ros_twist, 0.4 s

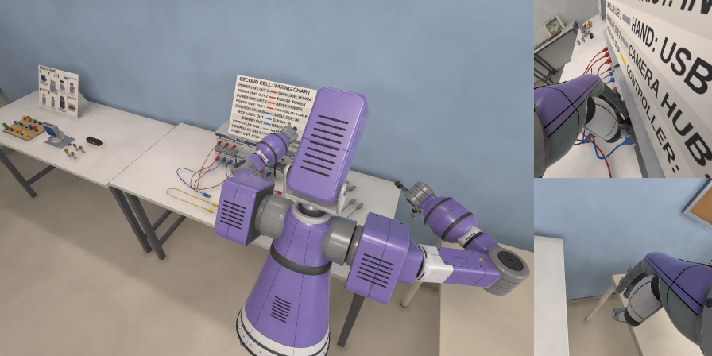R 466 -307 192, 7 6 -100, 78 -62 2, 25, tips 15 27 124, 24 67 125, 7 66 125, -10 41 66. L 609 386 125, 11 0 -99, 5 -100 0, 8, tips 14 -36 124, 24 -57 125, 6 -60 125, -10 -43 56. Base. Camera -441 -140 1113, 64 34 -69, 44 -90 -3

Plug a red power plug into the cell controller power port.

right_twist: {linear: {x: 0.000, y: 0.000, z: 0.000}, angular: {x: 0.00, y: 0.00, z: 0.00}}
right_gripper: {position: 0.026}
right_thumb: {thumb_x: 0.000, thumb_y: 0.000, thumb_z: 0.000}
right_index: {index_x: 0.000, index_y: 0.000, index_z: 0.000}
right_middle: {middle_x: 0.000, middle_y: 0.000, middle_z: 0.000}
right_ring: {ring_x: 0.000, ring_y: 0.000, ring_z: 0.000}
left_twist: {linear: {x: 0.011, y: -0.004, z: 0.003}, angular: {x: 0.00, y: 0.01, z: 0.00}}
left_gripper: {position: 0.000}
left_thumb: {thumb_x: 0.005, thumb_y: -0.024, thumb_z: -0.017}
left_index: {index_x: -0.002, index_y: 0.015, index_z: -0.008}
left_middle: {middle_x: -0.001, middle_y: 0.012, middle_z: -0.007}
left_ring: {ring_x: 0.000, ring_y: 0.000, ring_z: 0.000}
cmd_vel: {linear: {x: 0.000, y: 0.000}, angular: {z: 0.000}}
